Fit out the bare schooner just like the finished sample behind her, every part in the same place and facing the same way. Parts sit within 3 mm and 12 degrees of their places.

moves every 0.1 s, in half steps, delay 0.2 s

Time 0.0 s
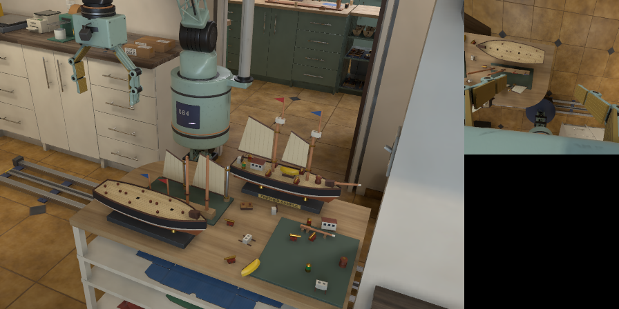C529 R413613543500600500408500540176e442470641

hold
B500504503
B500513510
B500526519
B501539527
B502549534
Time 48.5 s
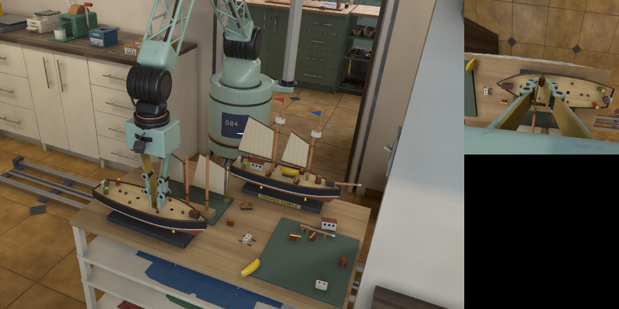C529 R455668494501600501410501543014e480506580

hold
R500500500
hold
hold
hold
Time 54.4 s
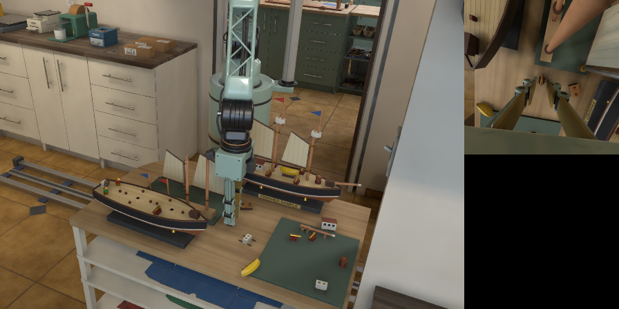C529 R509694512500600501535499594030e511508573

hold
hold
hold
hold
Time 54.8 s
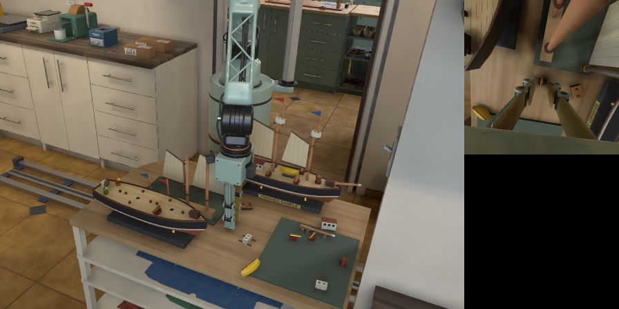C529 R509697512500600501535499594030e511510571

hold
R500500500500500500470
hold
hold
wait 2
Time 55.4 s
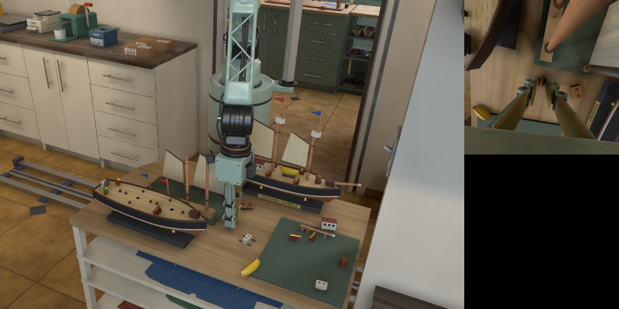C529 R509697512500600500535499594014e511510571

hold
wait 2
R500484500
R500466500500498500500
R498444501500494500500
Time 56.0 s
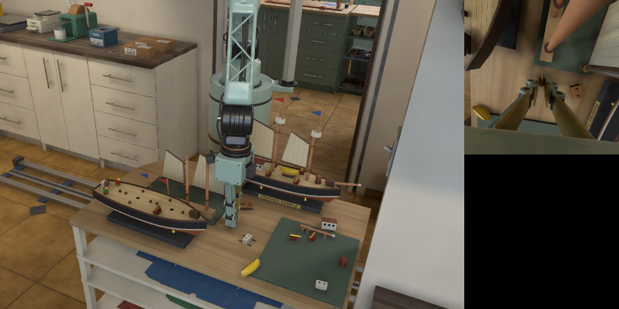C529 R509696512500600501535499594014e511510571

R494428496500488500500
R487412494502482499500
R477404487502476499500
R459408478503468501500
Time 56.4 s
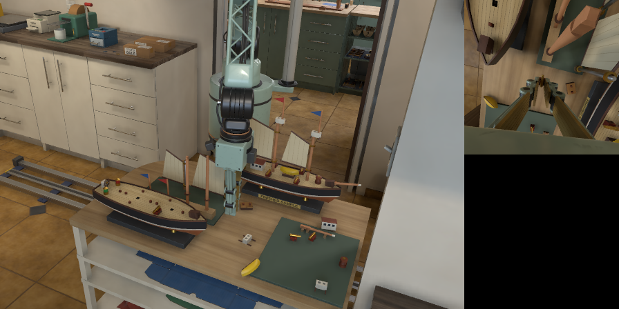C529 R508683512500600499528501596014e511502578

R443420468503462501500
R427444457502454499500
R413464453502448499500
R404480452500442500500
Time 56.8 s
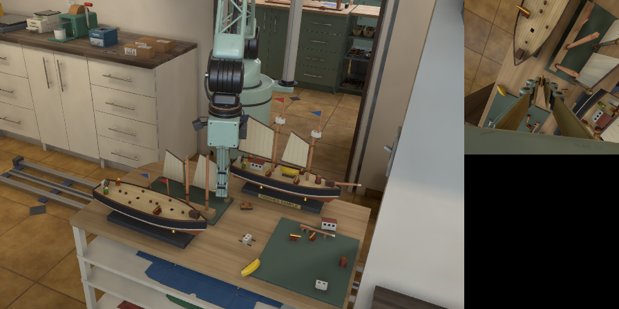C529 R498664506500600500502500600014e506493586

R398488460499438503500
R394492474497438503500
R392492487497438503500
R391490503497442503500
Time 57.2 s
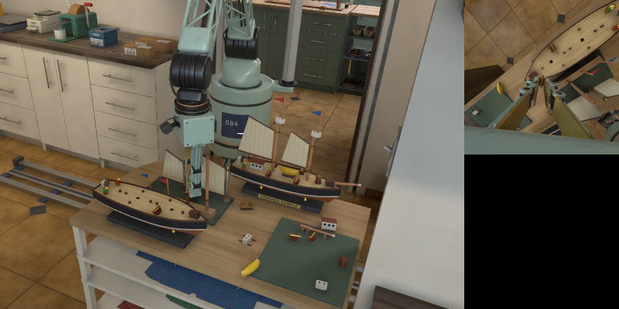C529 R477659496501600501458499591014e495497584

R393492515499448503500
R395494527499454503500
R399500532499462503500
R410514532501470502500
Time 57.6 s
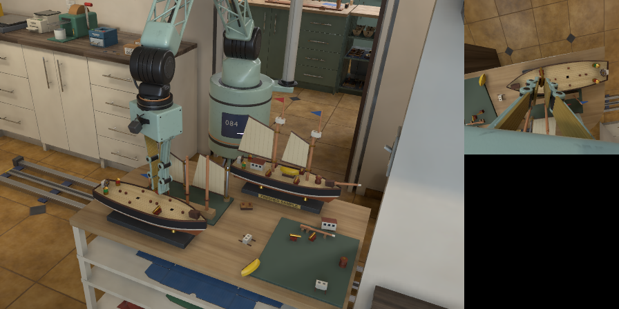C529 R454657497501600500424501565014e482499585

R423532528501478502500
R448546520501484504500
R472546511499490504500
R489538504499494504500
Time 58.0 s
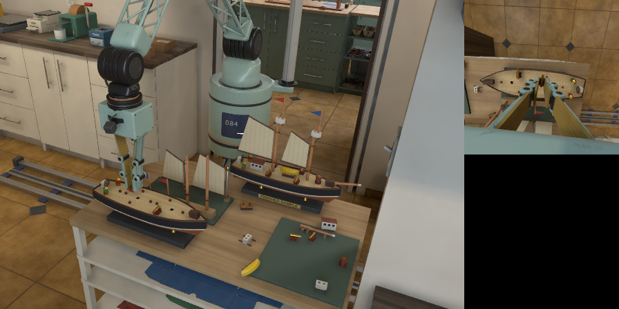C529 R434663504502600500411502545014e468502587

R496526501
R500514500
R502508499
hold
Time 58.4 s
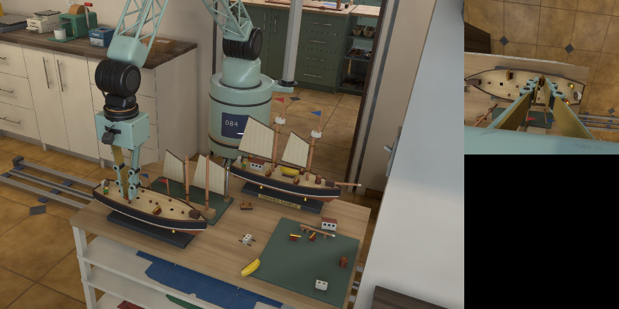C529 R432669505500600500410500543014e467505585

hold
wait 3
R500502500
R501506502
R501508502
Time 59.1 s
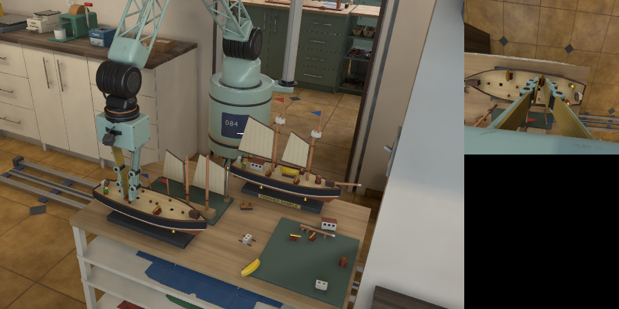C529 R433669504500600500410500543014e467506585

R501510502
R500510500
R500510500
R500510500
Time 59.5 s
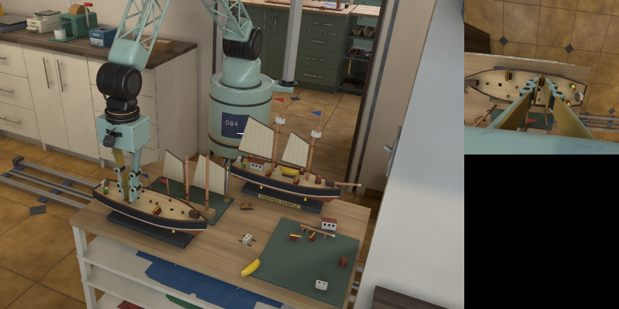C529 R433671505500600500410500543014e466506584

R500510500
R500508500
hold
hold
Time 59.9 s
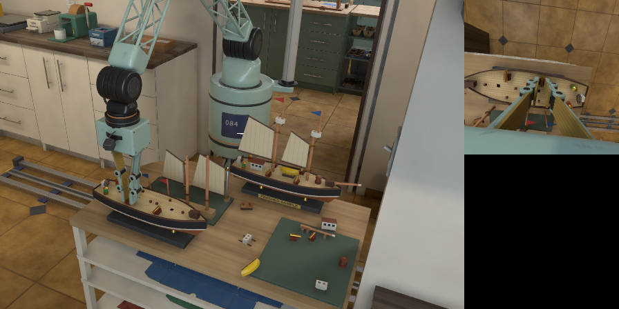C529 R433673505500600500410500543014e466507584

R500500500
hold
hold
hold
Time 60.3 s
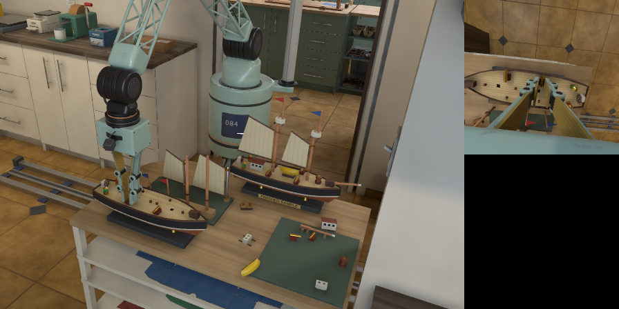C529 R433673505500600500410500543014e466507584

R500500500500500500510
hold
hold
hold
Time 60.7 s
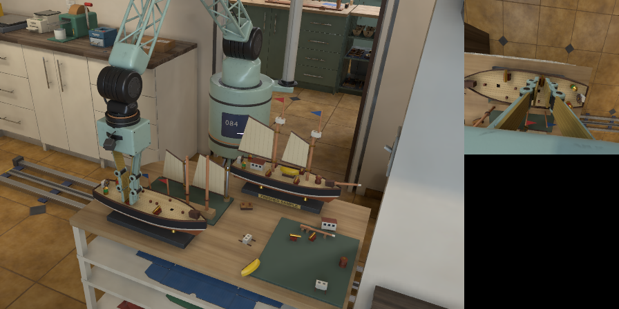C529 R433673505500600500410500543021e466507584

hold
hold
R500478500500500500506
R504454501
R525440498500504500500
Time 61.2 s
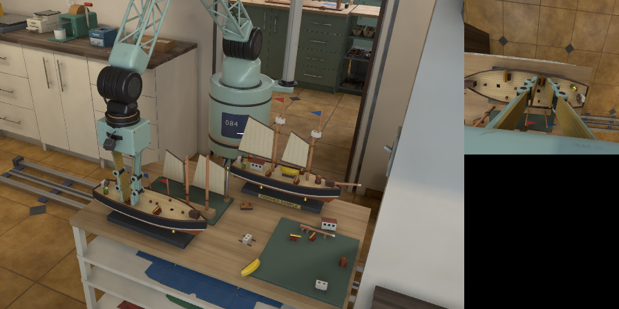C529 R433673505500600500410500543027e466507584

R549444494500510500500
R576460494502514499500
R596476491502516499500
R604492489502520499500
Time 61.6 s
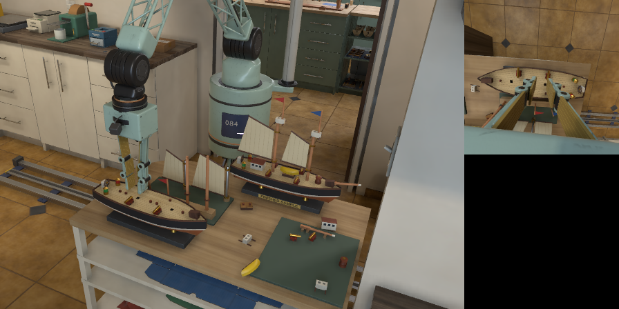C529 R443659504500600499413500549030e474498589

R604498489502524499500
R604502490501530497500
R604506490501534497500
R604508490499536498500
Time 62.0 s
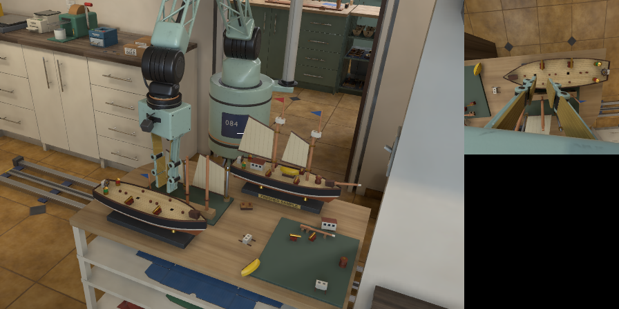C529 R466659502499600500424499565030e488495587

R604510490499540498500
R604512490501544496500
R604512489501546496500
R604516489499544496500
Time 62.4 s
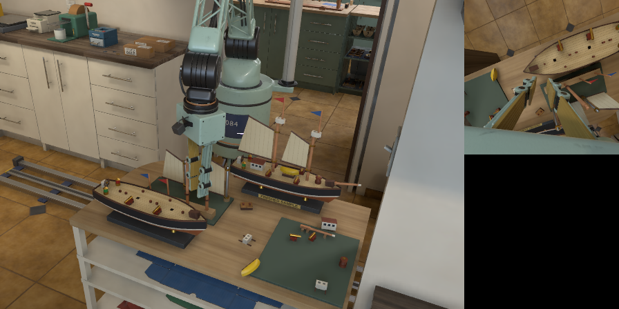C529 R486660501499600500444499583030e498495586

R602516491499544498500
R602516491499544498500
R604518489499540496500
R602520489499534496500
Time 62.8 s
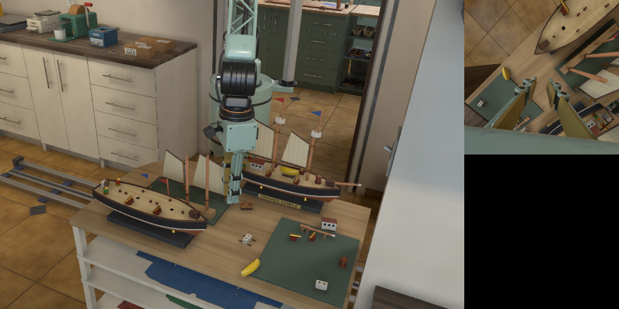C529 R509664499499600500476499597030e511496583

R600524490499530496500
R601530492499526498500
R599532492499524498500
R588536492499518496500
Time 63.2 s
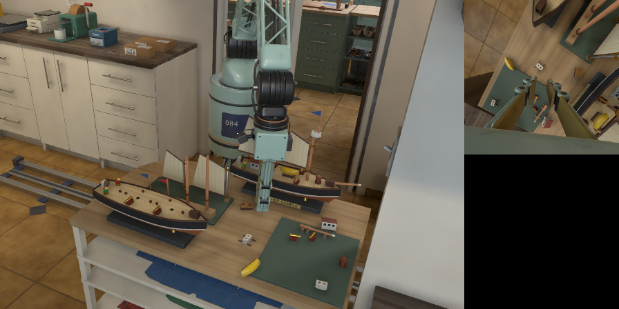C529 R532669497499600500502500600030e524500580

R573540492499512496500
R555544494499510496500
R537542498499508496500
R516534497
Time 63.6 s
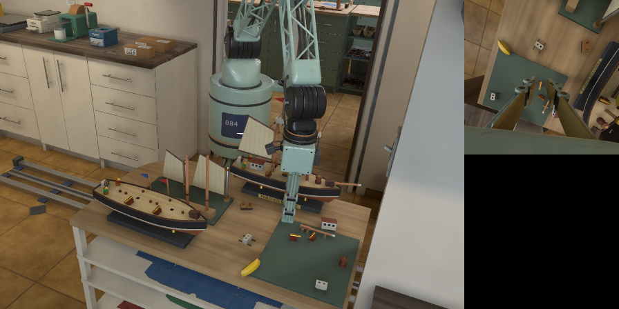C529 R550677495499600501515499599030e536506576

R504522499
R500514500497500499500
R500508500
hold
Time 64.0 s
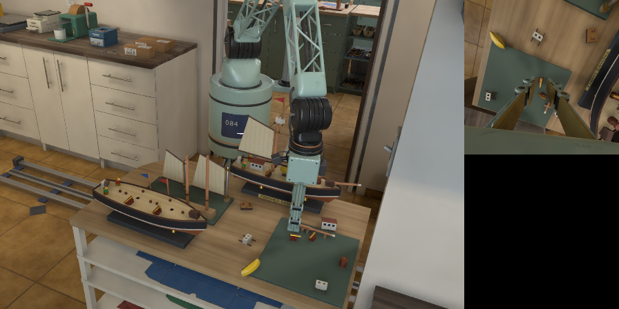C529 R554684495500600501518499598030e540511573

hold
hold
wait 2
R500524500502502499500
R500546500
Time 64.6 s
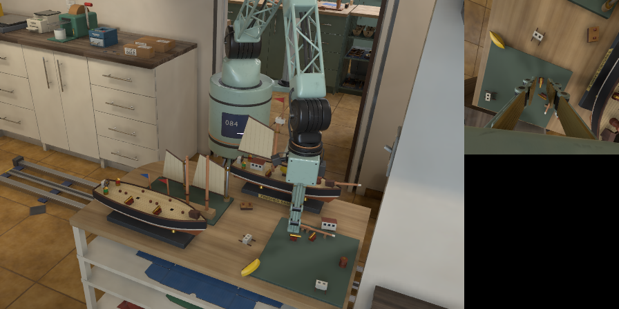C529 R554684495500600500518500598030e540511572

R502548499500502500500
R502530499
R501518497
R500512500
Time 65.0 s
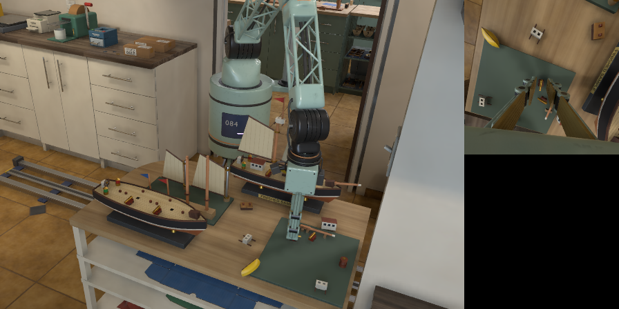C529 R554692495500600501519499598030e540517569

R501504502
hold
hold
hold
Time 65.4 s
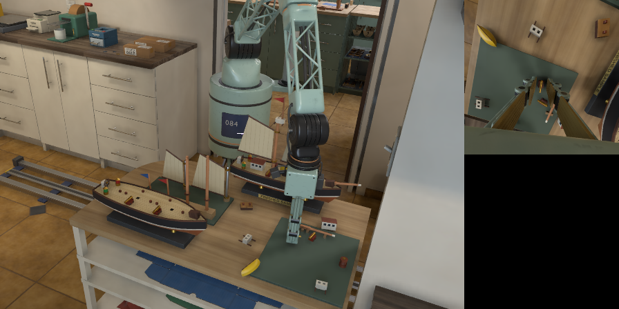C529 R554694495500600500520500598030e541518568

hold
R500500500500500500470
hold
hold
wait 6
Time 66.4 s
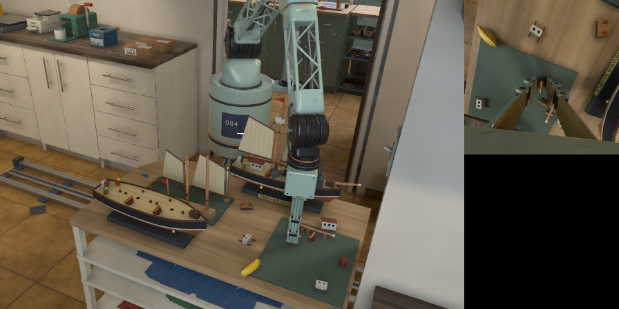C529 R554695495500600500520500598021e541518568

hold
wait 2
R500484500
R498468501
R486448503502496499500
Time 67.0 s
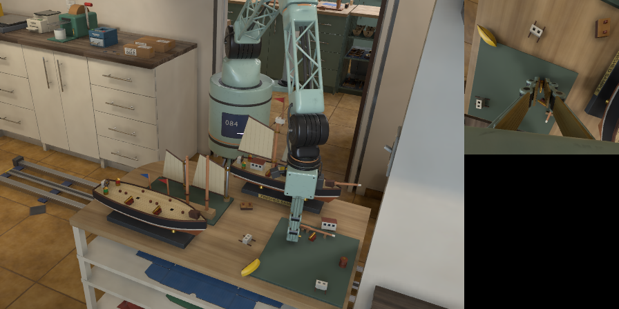C529 R554694495500600500520500598014e541518568

R470440504502490499500
R444438508502482499500
R423442511502478499500
R409450511502472499500
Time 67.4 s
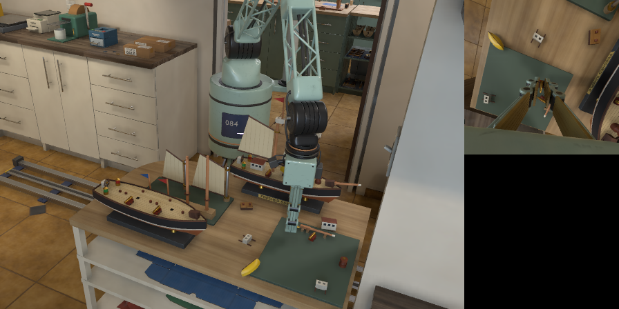C529 R551684495500600500516500599014e538511572

R405458513503466501500
R403464513501458504500
R401468514501452504500
R399472515501448502500
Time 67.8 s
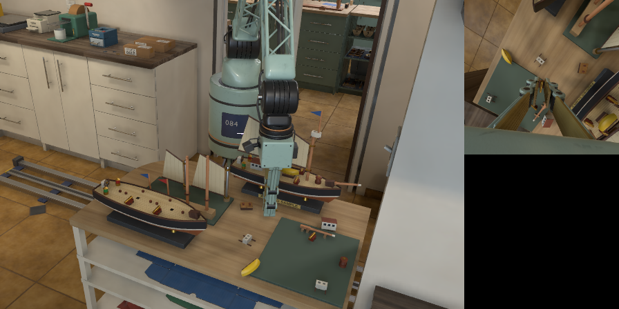C529 R532673498502600500494500600014e525502578

R399474515503446501500
R399476515501446504500
R399476515501446504500
R398480515501448502500
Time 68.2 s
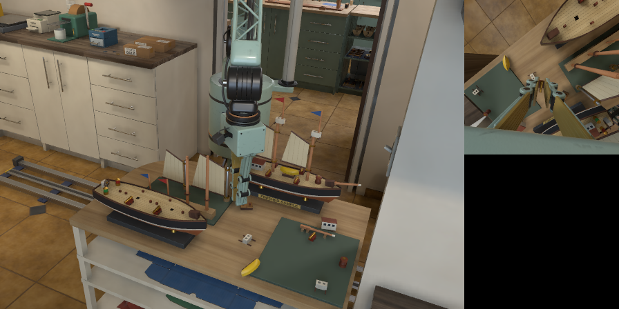C529 R510666501502600500456501590014e512497583

R397484513501452502500
R398488515501460504500
R399492515501468504500
R405504513499474503500
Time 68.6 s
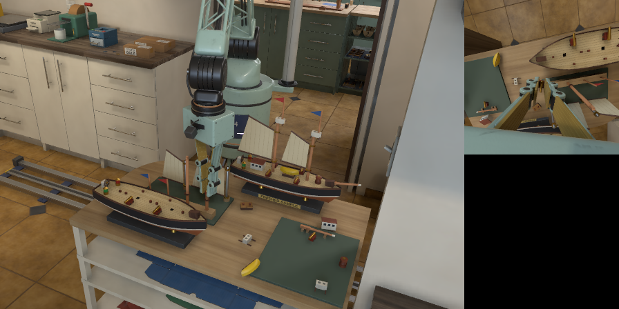C529 R484661504502600500421501562014e495494587

R417514511499480503500
R440526510501486504500
R462534506501492504500
R480532503499496504500
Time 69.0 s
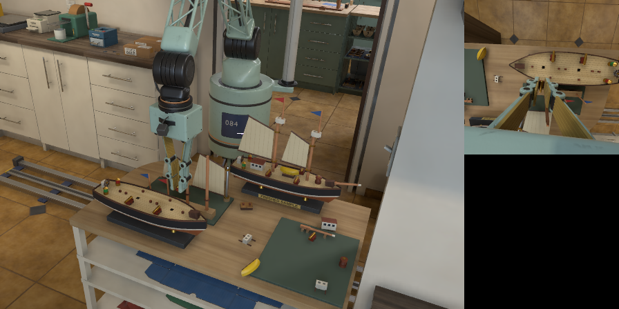C529 R465663507502600500411502546014e484496587

R492522501499498503500
R500514500
R502510499
hold
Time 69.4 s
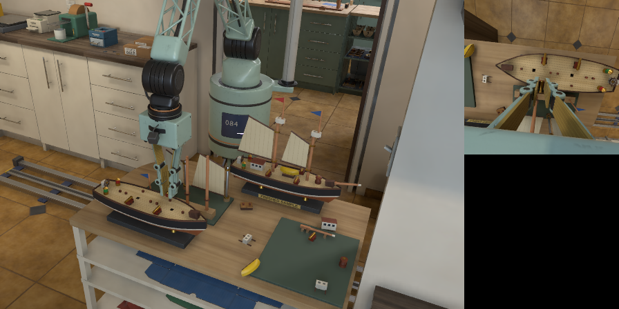C529 R461668507501600501410500543014e483499585

hold
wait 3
R501502502
R501504502
R500508500
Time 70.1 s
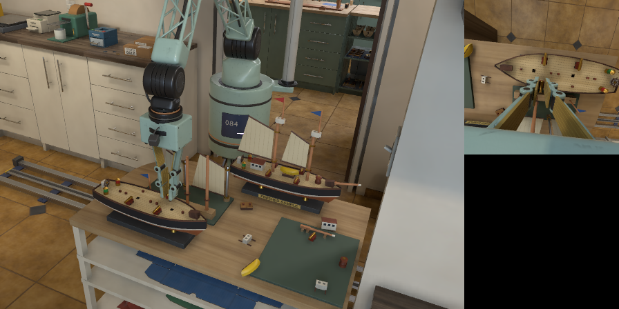C529 R461670507500600500410500543014e483499585

R500508500
R500510500
R500508500
R500510500
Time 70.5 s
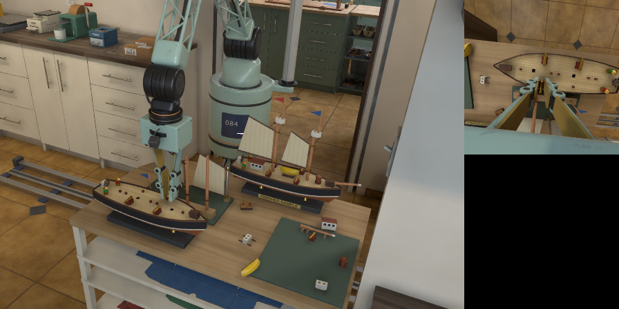C529 R461671507500600501410500543014e483500584

R500510500
R500508500
hold
hold
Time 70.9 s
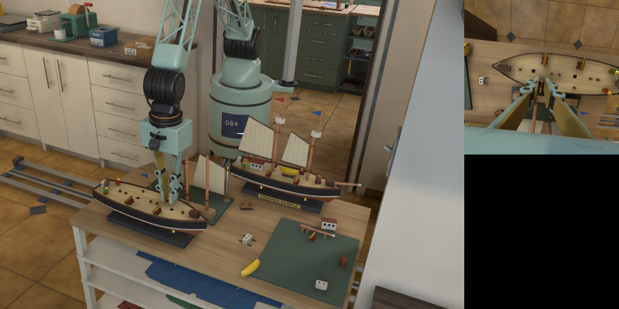C529 R461673507501600501410500543014e482501583

R500500500
hold
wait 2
R500500500500500500510
hold
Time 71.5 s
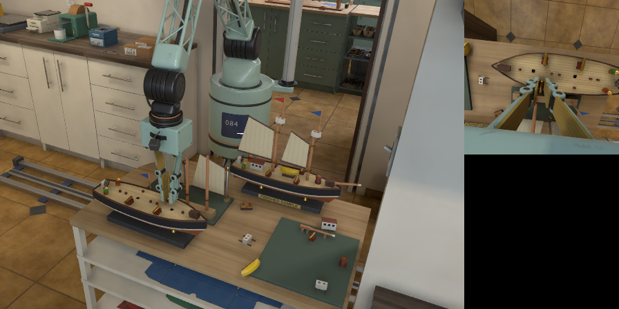C529 R461673507500600500410500543014e482501583

hold
hold
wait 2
R500478500500498500506
R504454499
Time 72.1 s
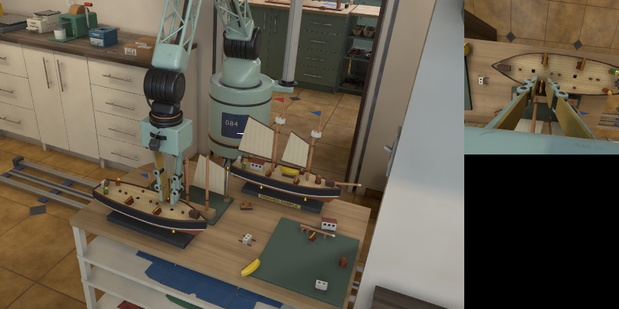C529 R461673507500600500410500543024e482501583

R525438498500488500500
R551444494502474499500
R581460490504462499500
R599478488504454499500
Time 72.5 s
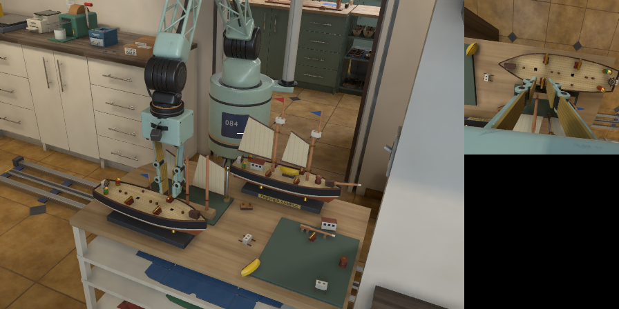C529 R463665507500600500408501539030e485496587

R605492486504444501500
R601498487504434499500
R591504489504432499500
R582508492504432499500
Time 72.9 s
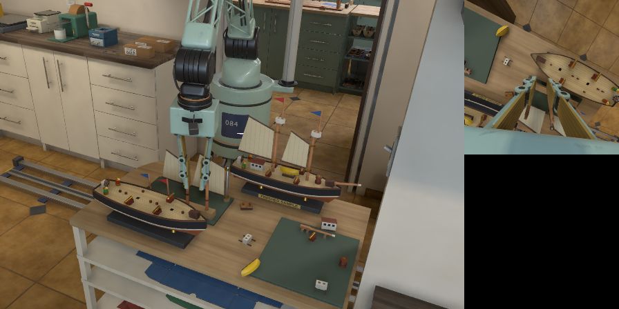C529 R486658505499600502400499498030e501493587

R575508492504432499500
R569508492504432499500
R567508492502432499500
R565508491502432499500
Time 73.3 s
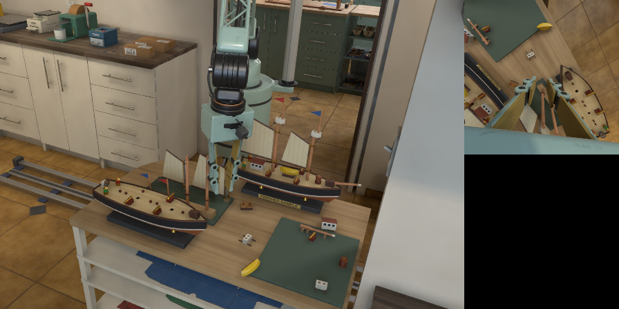C529 R504660503497600505415500447030e512495585

R563510492503432501500
R563510492501432502500
R563510494501432502500
R563510492501432502500
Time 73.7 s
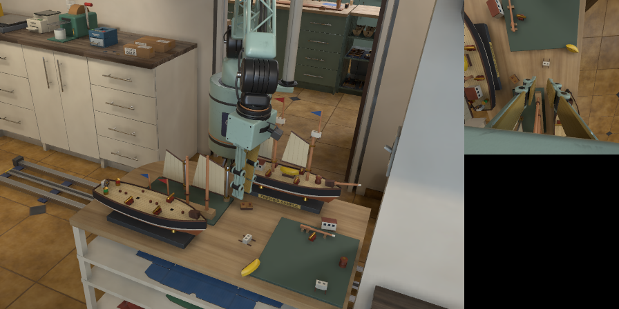C529 R518662501493600504454500411030e522496583

R566512490500432500500
R569512492498432501500
R575514490499432503500
R581518490499432503500
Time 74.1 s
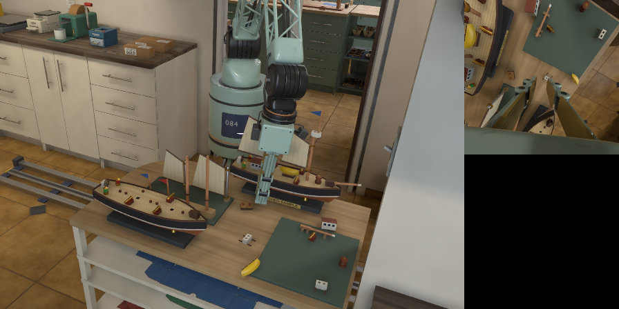C529 R533664500490600500505501400030e532497583

R589526489498434501500
R595532489498438501500
R594540490496448501500
R583542491496458499500
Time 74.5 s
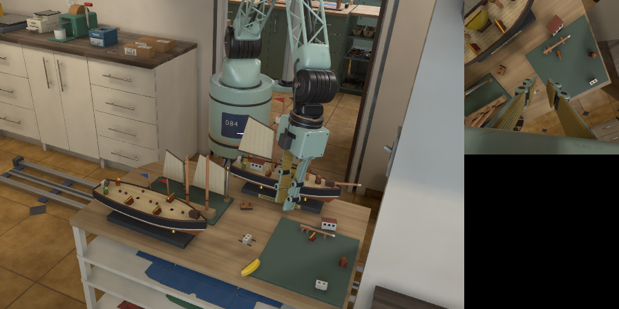C529 R551669498489599494554501416030e544501582

R563546492497470497500
R540546493499480496500
R518536498499488496500
R506526500497494497500
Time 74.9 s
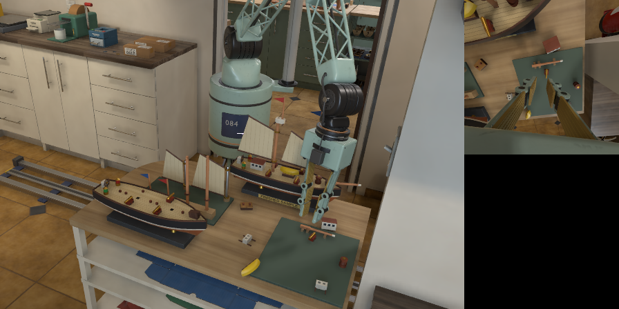C529 R568679496490599490577502436030e554508579

R501516502
R500508500499500498500
hold
hold
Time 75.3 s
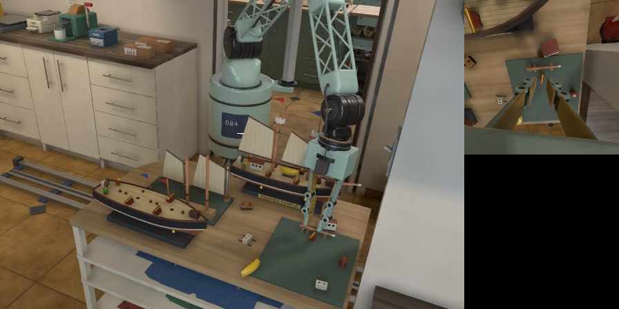C529 R569684496491599489579500439030e554509578

hold
hold
hold
R500524500
R500546500
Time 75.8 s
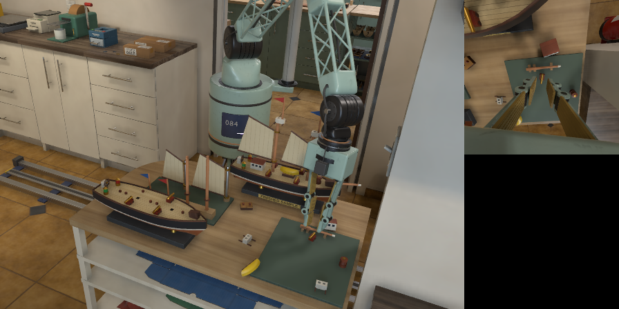C529 R569684496492599489579500439030e554510577

R499548498500502500500
R499530498
R499516498
R500514500
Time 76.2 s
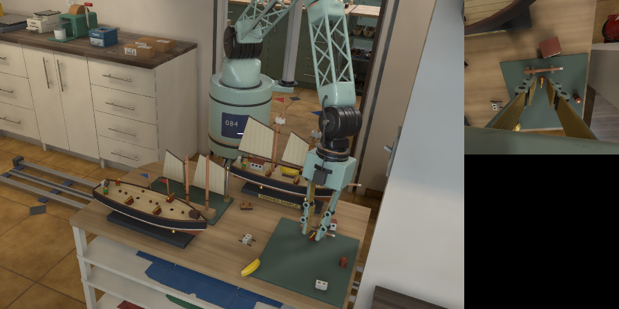C529 R569692496492599490579500438030e555515574

hold
hold
hold
hold
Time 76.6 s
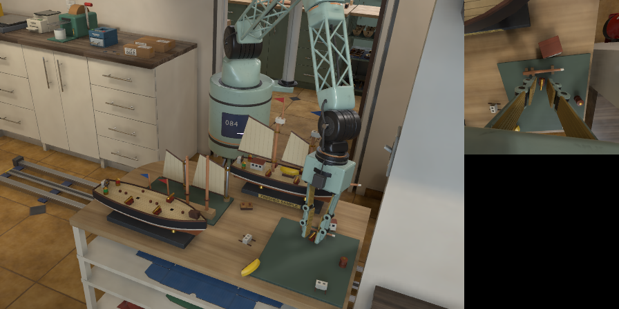C529 R569694496492599489579500438030e555516573

hold
R500500500500500500470
hold
hold
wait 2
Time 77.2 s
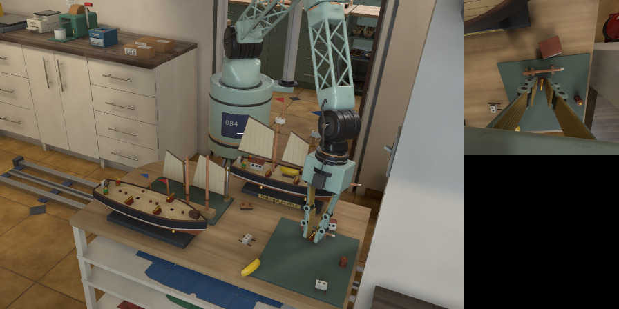C529 R569694496492599489579500438014e555516573

hold
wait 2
R500484500
R497466499500502500500
R487448500500508500500
